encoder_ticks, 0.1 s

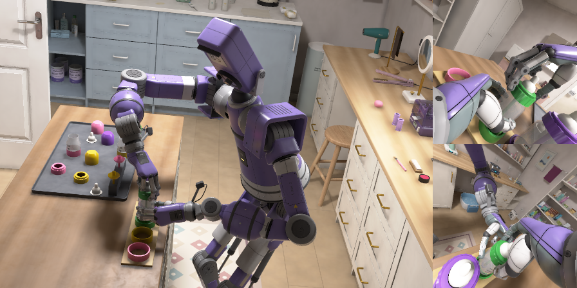R joints 119 25 -97 96 114 -52 -36, 450 62 140, 0 0 -100, -14 99 0, 57, tips 15 11 124, 24 83 126, 6 83 125, -10 41 65. L joints 25 51 -35 129 -7 -25 127, 446 67 79, 31 -90 -31, -94 -33 -1, 49, tips 15 -16 124, 24 -79 126, 6 -79 126, -10 -43 55. Torso joints 439. Base. Camera 1128 1507 1155, -48 -75 -46, -86 49 10
3406,2338,944,3142,3348,1451,1640,57,15,11,124,24,83,126,6,83,125,-10,41,65,2337,2624,1645,3512,1969,1768,3491,49,15,-16,124,24,-79,126,6,-79,126,-10,-43,55,439,0,0,2048

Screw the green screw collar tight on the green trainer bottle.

3406,2337,942,3143,3344,1456,1646,51,15,16,124,23,78,126,6,78,125,-10,41,66,2337,2624,1645,3512,1969,1769,3491,34,18,-50,114,22,-60,121,6,-60,120,-10,-43,55,439,0,0,2048
